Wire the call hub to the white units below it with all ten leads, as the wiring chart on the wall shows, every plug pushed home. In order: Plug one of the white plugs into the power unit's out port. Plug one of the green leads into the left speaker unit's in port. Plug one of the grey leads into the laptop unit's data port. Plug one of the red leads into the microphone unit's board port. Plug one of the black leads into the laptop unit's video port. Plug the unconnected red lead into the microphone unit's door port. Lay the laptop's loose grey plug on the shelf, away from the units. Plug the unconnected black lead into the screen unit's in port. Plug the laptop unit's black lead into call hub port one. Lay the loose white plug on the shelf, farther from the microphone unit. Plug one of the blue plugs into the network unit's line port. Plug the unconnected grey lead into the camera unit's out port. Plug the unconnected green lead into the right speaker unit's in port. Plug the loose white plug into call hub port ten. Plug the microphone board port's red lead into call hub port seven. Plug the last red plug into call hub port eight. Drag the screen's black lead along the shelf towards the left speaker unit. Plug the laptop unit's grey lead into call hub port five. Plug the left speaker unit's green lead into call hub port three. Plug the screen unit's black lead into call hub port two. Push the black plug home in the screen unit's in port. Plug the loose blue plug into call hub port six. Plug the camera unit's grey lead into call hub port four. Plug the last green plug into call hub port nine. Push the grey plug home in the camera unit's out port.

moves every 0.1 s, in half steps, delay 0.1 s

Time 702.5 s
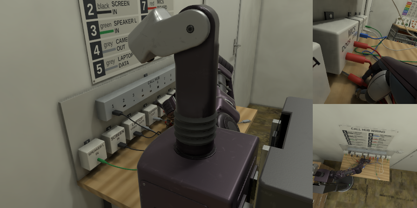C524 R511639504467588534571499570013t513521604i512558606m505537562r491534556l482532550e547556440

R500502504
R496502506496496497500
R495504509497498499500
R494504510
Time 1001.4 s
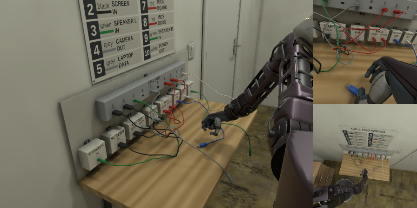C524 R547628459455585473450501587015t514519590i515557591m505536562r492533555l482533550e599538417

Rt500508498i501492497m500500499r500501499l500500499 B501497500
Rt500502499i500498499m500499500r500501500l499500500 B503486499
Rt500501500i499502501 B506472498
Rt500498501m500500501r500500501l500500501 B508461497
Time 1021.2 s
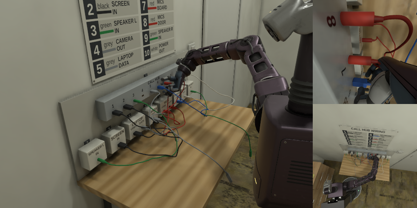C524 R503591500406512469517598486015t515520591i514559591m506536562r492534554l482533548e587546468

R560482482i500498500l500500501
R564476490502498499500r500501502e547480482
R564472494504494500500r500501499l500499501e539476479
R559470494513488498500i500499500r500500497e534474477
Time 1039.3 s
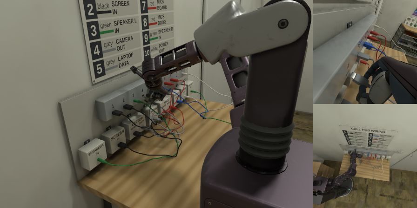C524 R490596474463591518562510577005t514526591i515548592m506537553r491536547l482535543e550533421

R496490500490498483500
R496492500490498483500
R496494500490498485500
R494494501494498487500
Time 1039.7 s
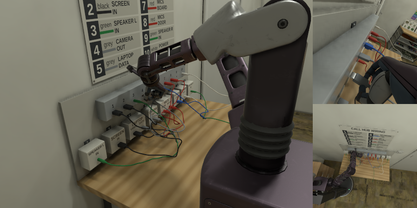C524 R490595475472595511563509577005t514526591i515548592m506537553r491536547l482535543e545533421

R490494502497500493500
R489496505
R493498503500500500500
hold
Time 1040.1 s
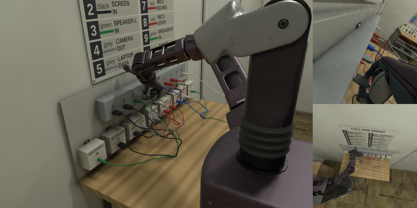C524 R488594475478597508563508577005t514526591i515548592m506537553r491536547l482535543e541533421

hold
hold
R501502497507500510500
R504506494511500519500
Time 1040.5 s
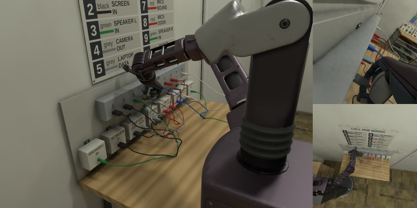C524 R488594476478597508563508577005t513526591i515548592m506537553r491536547l482535543e540534421

R509508491514502524500
R511508490512502521500
R507506492509502514500
hold
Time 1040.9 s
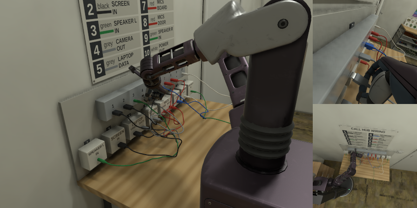C524 R489596475464592517562510578005t514526591i515548592m506537553r491536547l482535543e548533421

hold
hold
R501498497
hold
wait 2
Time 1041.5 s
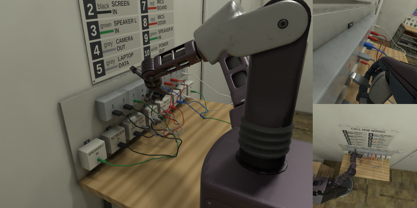C524 R489596475463591518562510577005t514526591i515548592m506537553r491536547l482535543e550533421

hold
R502498495
hold
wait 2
R499496498497498495500
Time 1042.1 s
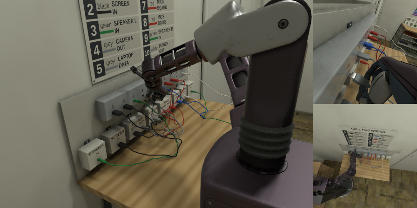C524 R490596474463591518562510578005t514526591i515548592m506537553r491536547l482535543e550533421

R500494500494496487500
R498492501491496482500
R498492501491496482500
R496494502492496484500
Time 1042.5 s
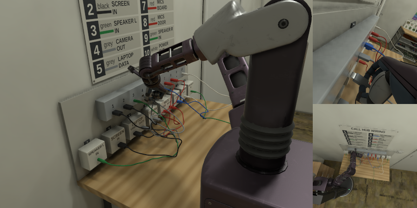C524 R490595475471595513561508578005t514526591i515548592m506537553r491536547l482535543e547532421

R495494503494496487500
R491496504497498493500
R489498505
R493500503
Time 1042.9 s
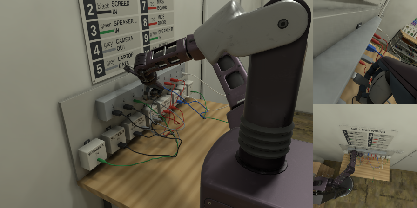C524 R489595476478597508560507579005t514526591i515548592m506537553r491536547l482535543e542533420

hold
R496498500
hold
hold
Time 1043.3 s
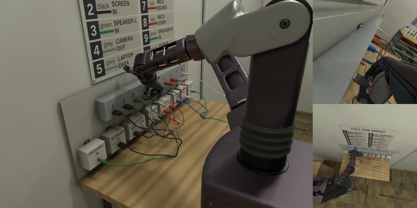C524 R489595476478597508560507579005t513526591i515548592m506537553r491536547l482535543e541533421

R500500496506502508500
R504504494510506517500
R506506490511506523500
R508506489510506522500
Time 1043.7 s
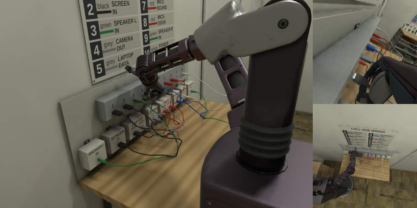C524 R489595476471595513562508578005t514526591i515548592m506537553r491536547l482535543e544533421

R506504490507504514500
hold
hold
hold
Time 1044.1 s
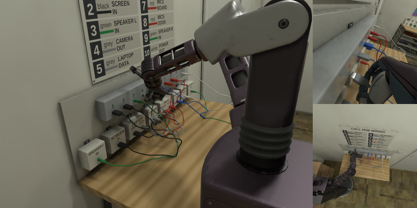C524 R489596475463591518563510577005t514526591i515548592m506537553r491536547l482535543e549532421

R501496497497498493500
R501494497491496486500
R499494498490496483500
R497494499490496483500
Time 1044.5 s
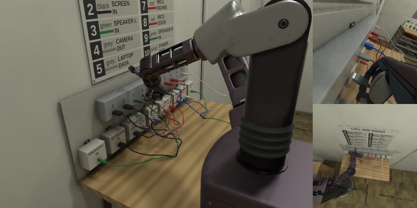C524 R490595475467593515562509578005t514526591i515548592m506537553r491536547l482535543e547532421

R496494502492496484500
R495496503494498487500
R493496503
R491498504
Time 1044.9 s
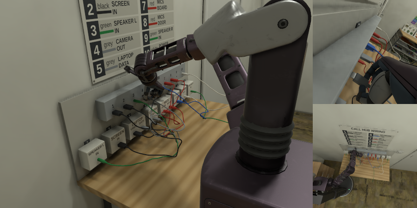C524 R489595475478597508561507579005t514526591i515548592m506537553r491536547l482535543e542532420

R490498502
hold
R492498502500498500500
hold
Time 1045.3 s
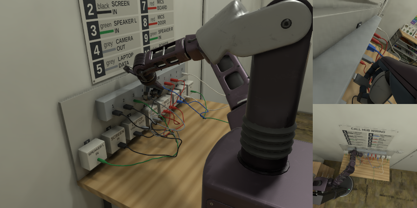C524 R489595476478597508561507579005t513526591i515548592m506537553r491536547l482535543e540533420

hold
hold
hold
hold
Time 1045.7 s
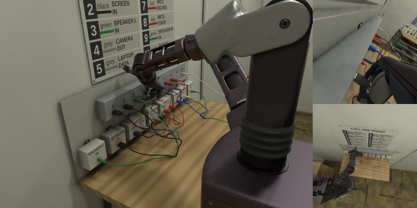C524 R488595476478597508561507579004t513526591i515548592m506537553r491536547l482535543e540533420

hold
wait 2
R496498500507496497500
R498496501514492491500
R498494501517488490500
